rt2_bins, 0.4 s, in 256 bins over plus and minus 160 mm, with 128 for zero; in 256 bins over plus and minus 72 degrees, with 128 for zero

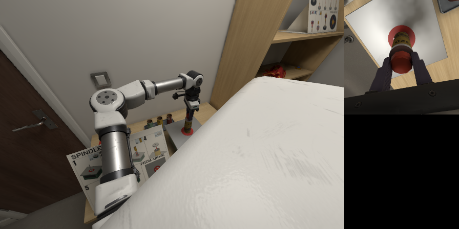R 489 -499 259, 0 0 -100, 81 -58 0, 34. Base. Camera 227 -63 704, 51 -56 -66, -74 -67 0

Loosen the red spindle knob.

0 128 128 128 128 128 116 152 128 128 128
